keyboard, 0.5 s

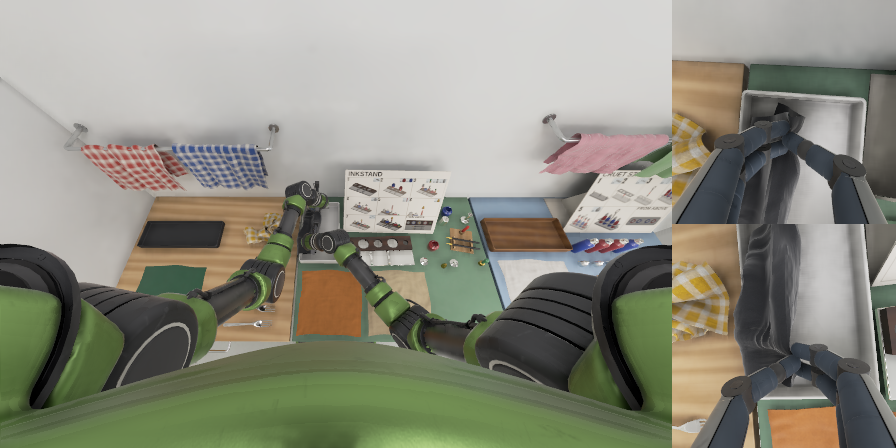R -97 880 358, -11 94 32, 99 12 0, 0, tips 0 8 139, 12 16 145, -12 17 145. L -87 881 539, -11 94 33, 99 12 -1, 0, tips 0 7 141, 12 -3 144, -12 -2 144. Base. Head 0 63. Camera 959, 0 89 46, 100 0 0

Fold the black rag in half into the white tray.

R> d6 f5 L> d8 f5
